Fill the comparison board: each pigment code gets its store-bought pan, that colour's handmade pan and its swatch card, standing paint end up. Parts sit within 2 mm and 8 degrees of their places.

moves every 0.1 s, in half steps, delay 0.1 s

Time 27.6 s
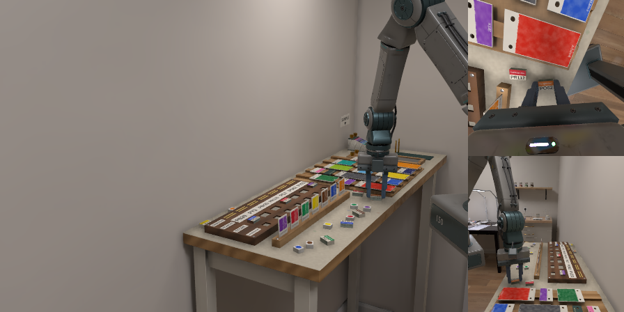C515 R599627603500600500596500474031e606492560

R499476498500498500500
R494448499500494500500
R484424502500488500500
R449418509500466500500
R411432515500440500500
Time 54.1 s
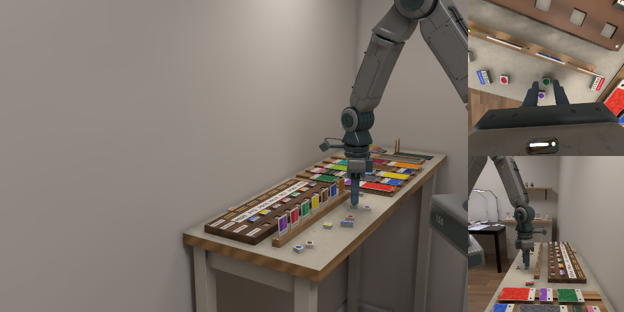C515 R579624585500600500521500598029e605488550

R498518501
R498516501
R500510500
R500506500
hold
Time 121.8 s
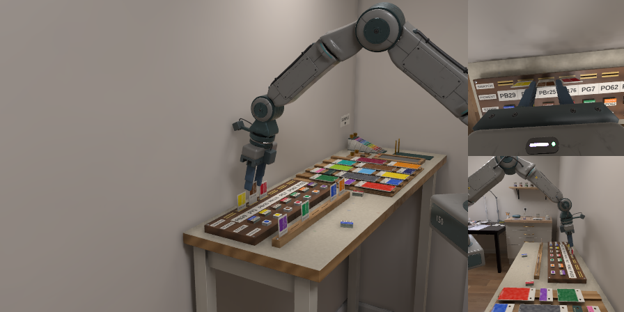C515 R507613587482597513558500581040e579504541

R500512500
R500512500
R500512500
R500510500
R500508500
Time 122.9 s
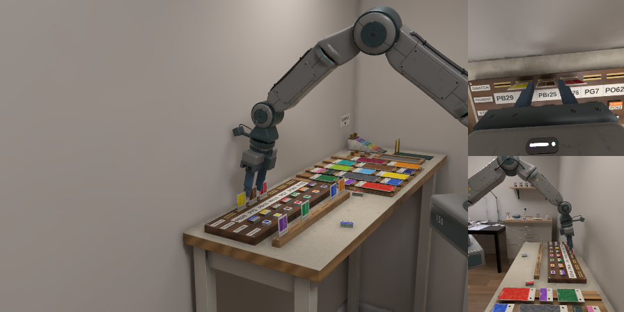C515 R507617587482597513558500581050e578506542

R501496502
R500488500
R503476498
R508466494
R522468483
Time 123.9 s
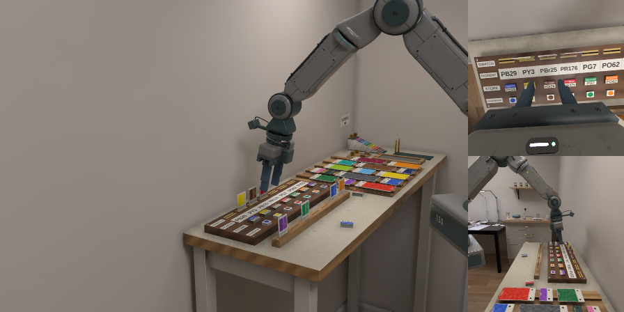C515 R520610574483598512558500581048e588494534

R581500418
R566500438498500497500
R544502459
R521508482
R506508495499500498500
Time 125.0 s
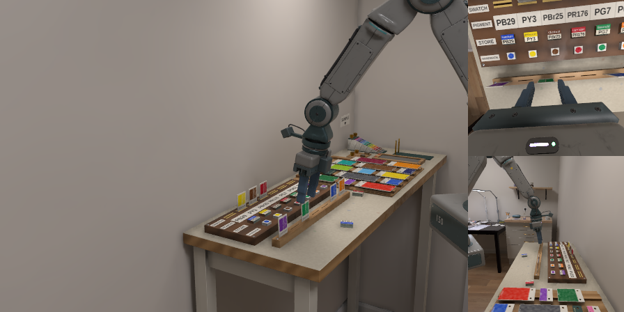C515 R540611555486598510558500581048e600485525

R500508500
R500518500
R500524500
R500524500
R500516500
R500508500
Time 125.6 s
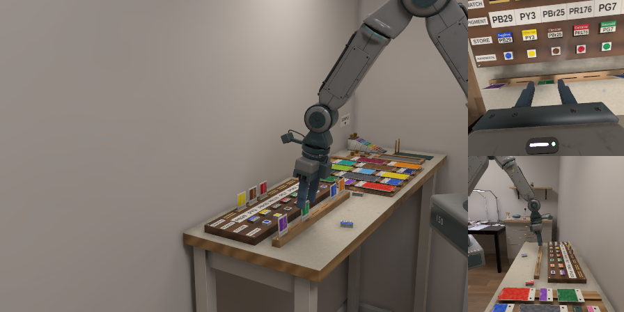C515 R540615555486598510558500581048e597487526

R500502500
hold
hold
R500500500500498500489
hold
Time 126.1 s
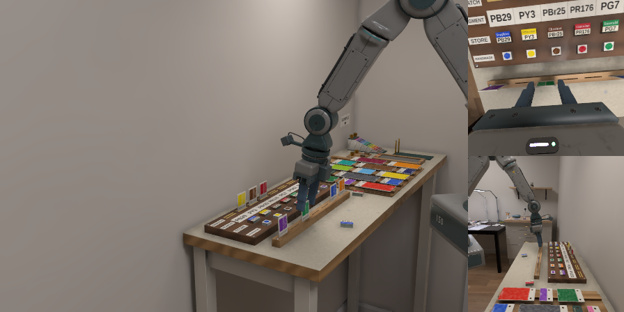C515 R540616555486598510558500582046e596487526

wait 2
R500498500500500500496
R500492500
R500480500
R500468500
R493462510
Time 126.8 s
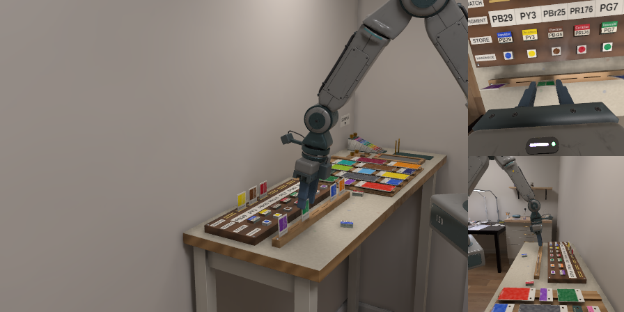C515 R540614555486598510557500582040e597487526

R482466526
R471478557
R467490595501500502500
R469498624
R475500637502500503500
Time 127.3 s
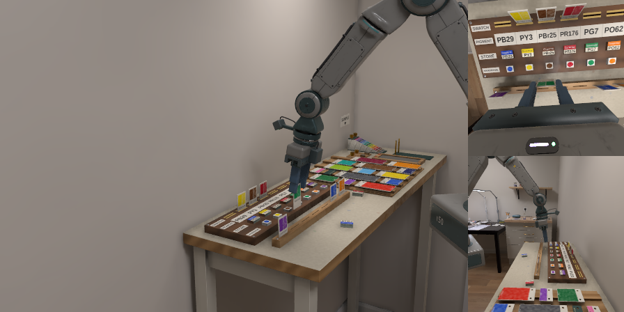C515 R534607566485598510557500582040e598487530

R479500638
R477500638
R472500622501502502500
R466500594
R469502559504500502500
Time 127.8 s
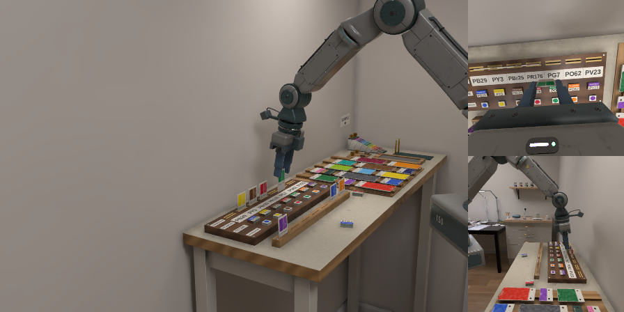C515 R528607602484598511558500582040e591497550

R482510526
R493516508501500502500
R499516498
R499512498
hold
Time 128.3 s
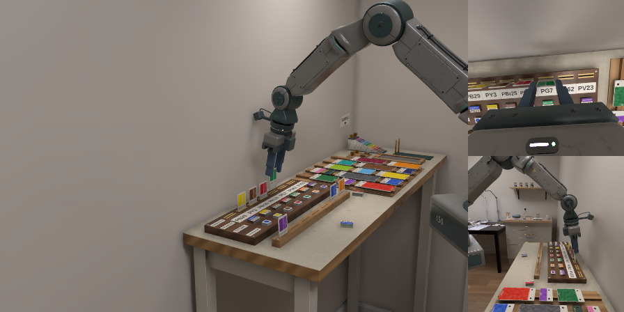C515 R523610610483598512558500582040e587502554

hold
hold
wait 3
R502504499
R502506499501498502500
R500508500
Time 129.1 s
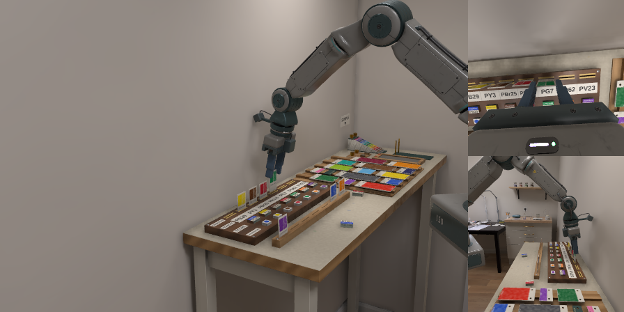C515 R523611610483598512558500582040e587502554

R500508500
R500512500
R500512500
R501512502
R500512500
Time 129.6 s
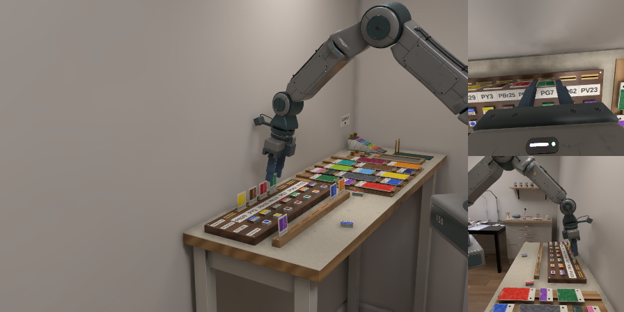C515 R523614610483598512557500582040e586503555

R500510500
R500508500
R500506500
hold
R500502500
hold
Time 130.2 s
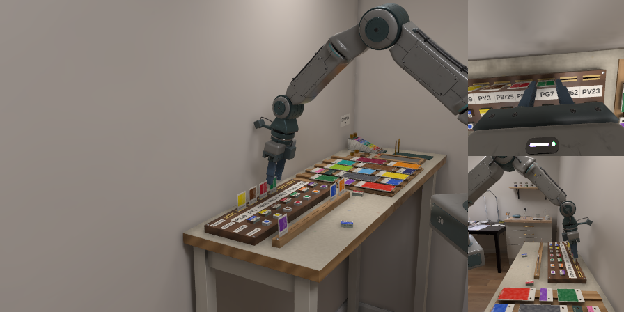C515 R523616610482598513557500582040e586504556

R500502500500500500510
R500502500500500500508
hold
R500492500
R502480499
R514466492
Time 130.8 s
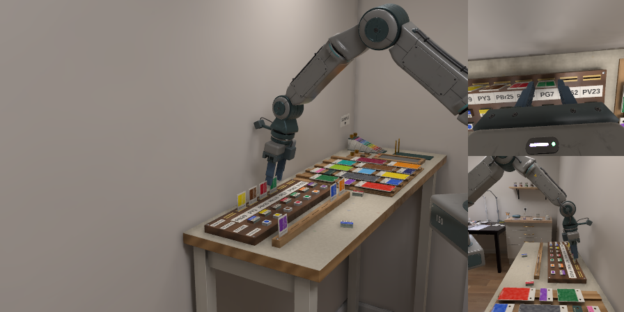C515 R523616610482598512557500582048e586504556

R533454480499500498500
R567460467
R602480453498500497500
R626494447
R630500447498502497500
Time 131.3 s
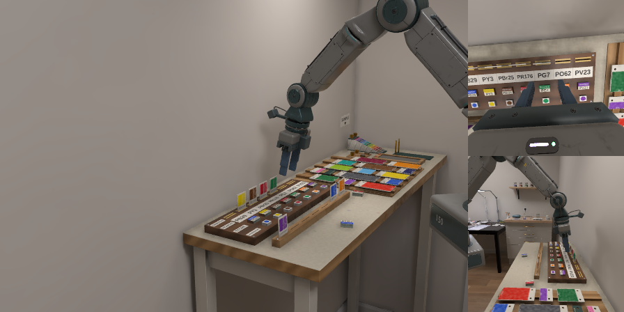C515 R537607603483598512557500582048e596493550

R617502449498502497500
R595506453498500497500
R561512469
R529520485
R506518495
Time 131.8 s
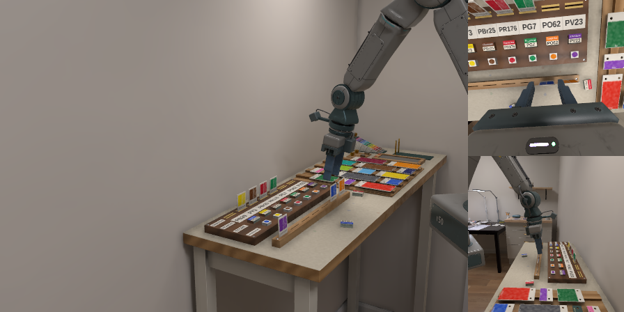C515 R564608591485598511558500582048e612482544

R502510499499500498500
hold
R500500500
hold
hold
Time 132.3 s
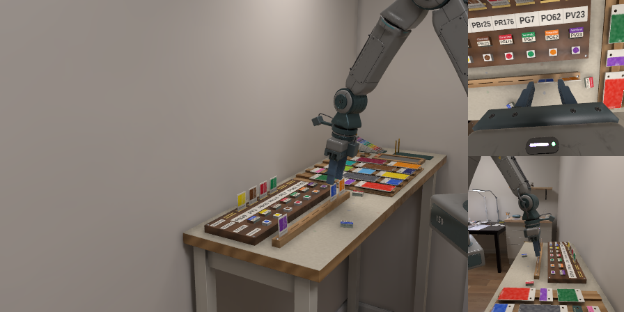C515 R565611591486598510558500582048e611483545

R500502500
R498510501
R498518501
R498522501
R500522500
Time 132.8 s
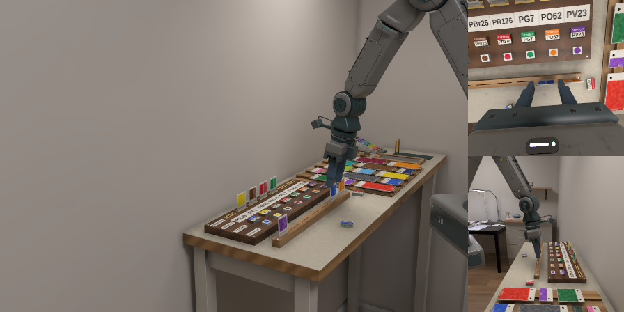C515 R565613591486598510558500582048e610484547

R500516500
R500508500
hold
hold
hold
R500500500500500500488
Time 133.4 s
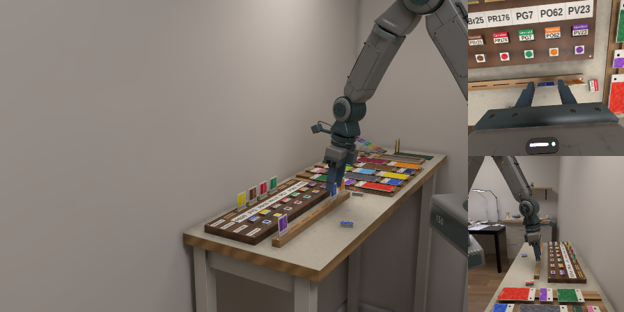C515 R565616591486598510558500582048e608486549

hold
hold
hold
R499494498
R499484498500500500496
R498466501
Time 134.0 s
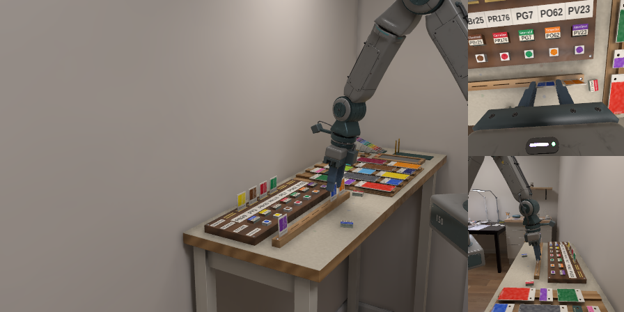C515 R565616591486598510558500582040e608485548

R497446502
R478446501
R446466498
R411488485
R385498464503500500500
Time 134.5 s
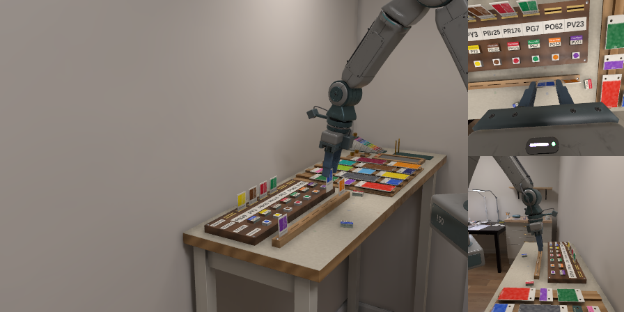C515 R559605591486598510558500582040e611483543

R373500445
R372500437502500503500
R373500435
R375500434
R373500435500500503500
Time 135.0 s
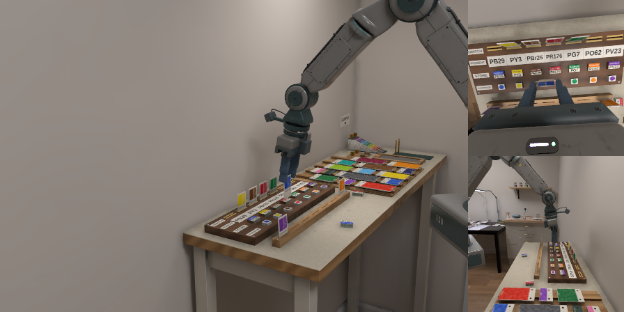C515 R527605577485598512558499582040e594490535

R370500441501500504500
R379500456
R398500477501500502500
R430504493
R467514503
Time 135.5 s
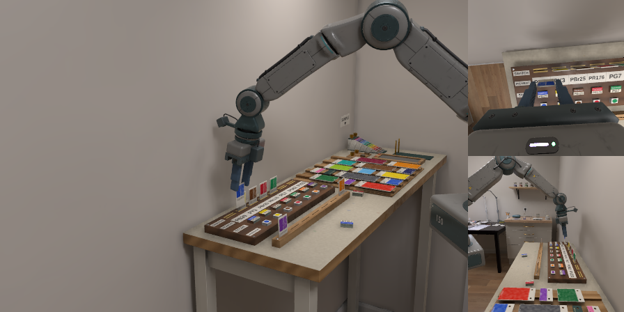C515 R495605563484598512558499582040e577504529

R491522502
R500526503
R501522502
R500512500
hold
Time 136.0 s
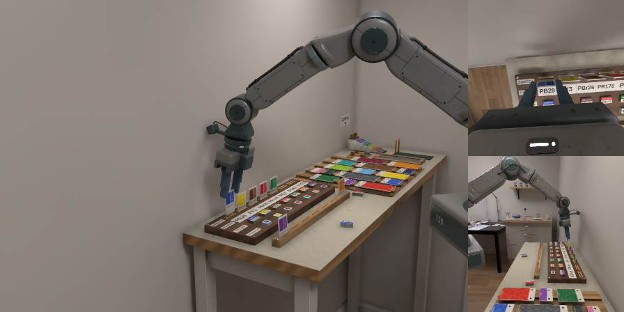C515 R491610564483598512558500582040e573509529

hold
hold
hold
R501500502501500502500
R500502500
R500506500
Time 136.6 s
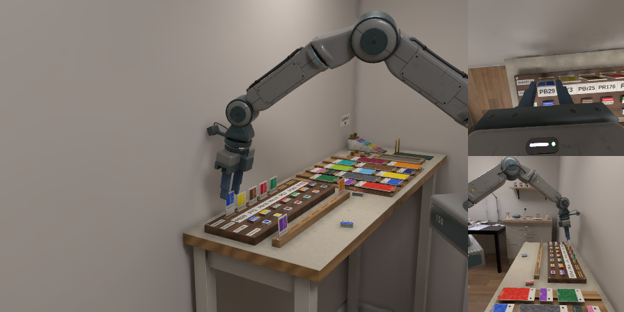C515 R491611564483598513558500582040e573509529

R498508501
R498510501
R500510500
R500512500
R500512500
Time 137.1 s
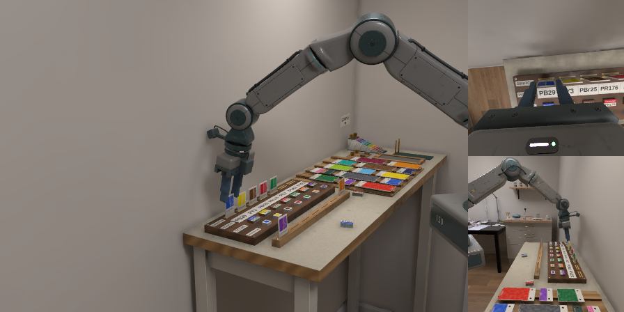C515 R491613564483598513558500582040e572510529

R500512500
R500508500
R500506500
R500504500
hold
hold
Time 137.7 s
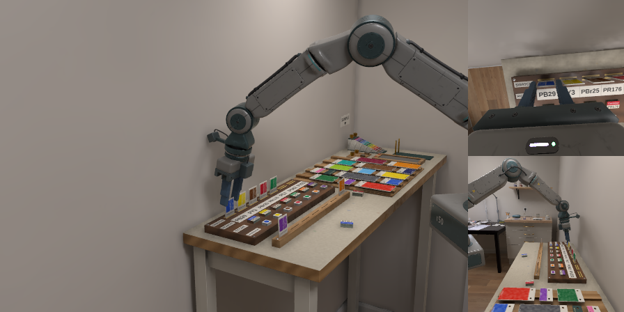C515 R491615564482598513558500582040e571511530

R500500500
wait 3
R500500500500500500510
R500500500500500500508
hold
hold
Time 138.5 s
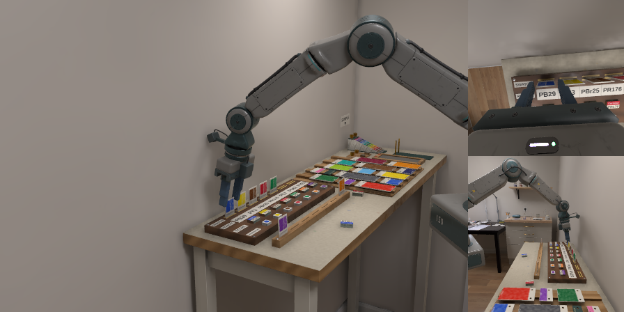C515 R491615564483598513558500582048e571511530

R500496500
R500488500
R506476495
R523468480
R544470459
R569482428499500498500
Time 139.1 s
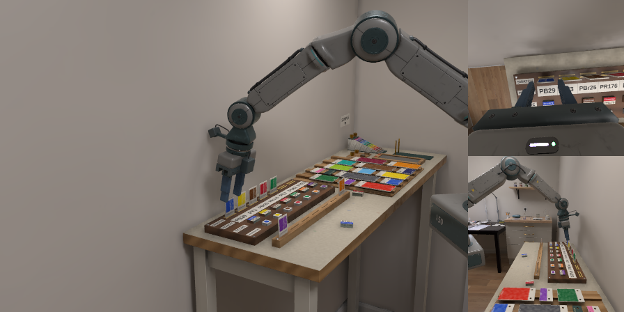C515 R492611562482598513558500582048e574508528

R587494406498500497500
R596500395496500495500
R591500398
R579502415499500496500
R563504440
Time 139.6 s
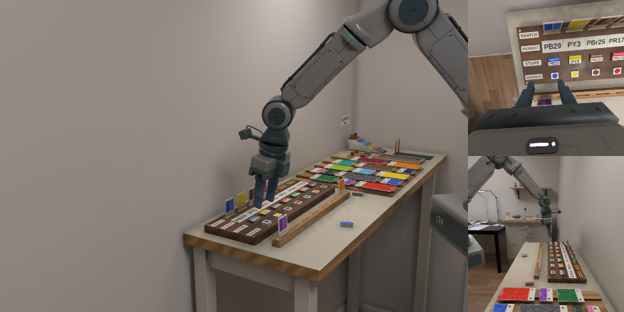C515 R514609539484598511558500582048e588493516

R534510469
R513514490499500498500
R502510499
hold
hold
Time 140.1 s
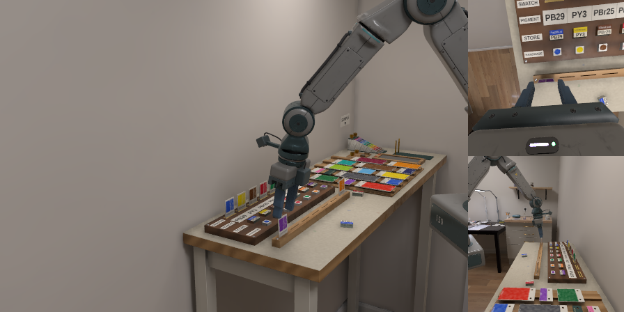C515 R523611531486598511558500582048e592490512

R500500500
hold
hold
R500510500
R498520501
R498524501
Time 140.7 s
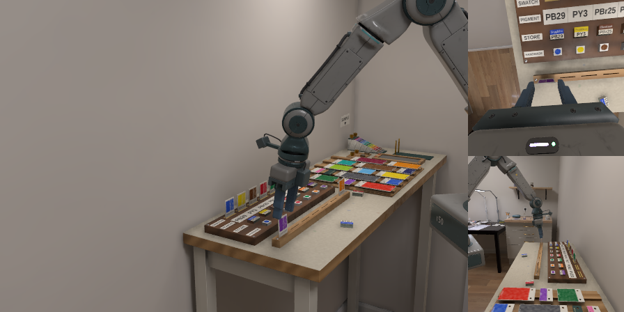C515 R523612531486598511558500582048e592491512

R500522503
R501516502
R500508500
hold
hold
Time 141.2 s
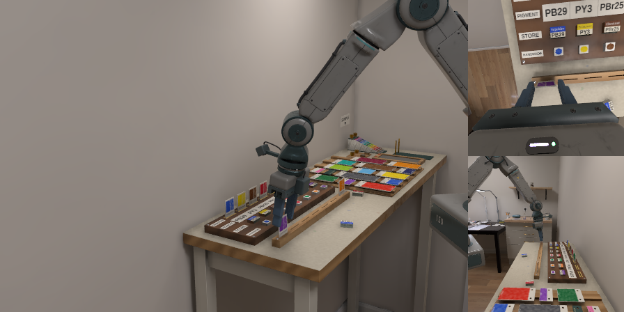C515 R523616531486598511558500582048e589493512

R500500500498500501488
hold
hold
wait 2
R500494500502500499495
R500488500
